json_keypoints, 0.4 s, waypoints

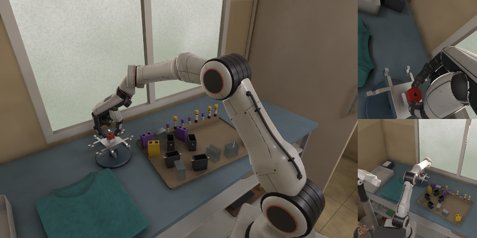R 781 -97 134, 1 -3 -100, 87 49 0, 13, tips 14 42 176, 27 90 178, 9 63 98, -14 58 88, -31 58 80. Base. Camera 121 467 709, 42 -74 -52, -87 -50 1
{"arm": {"points": [779.8, -93.2, 253.8, 767.1, -105.1, 134.0, 795.9, -89.1, 133.8], "thumb": [14.3, 42.2, 176.5], "index": [27.1, 90.3, 178.2], "middle": [9.4, 62.6, 98.5], "ring": [-13.7, 58.0, 88.3], "little": [-30.8, 57.5, 79.9]}, "base": [0.0, 0.0, 0.000]}

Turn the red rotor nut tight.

{"arm": {"points": [779.5, -92.8, 254.2, 763.8, -106.4, 134.3, 798.4, -87.2, 134.2], "thumb": [21.0, 36.2, 176.4], "index": [20.7, 97.3, 177.9], "middle": [9.4, 62.6, 97.6], "little": [-30.6, 57.5, 80.0]}}
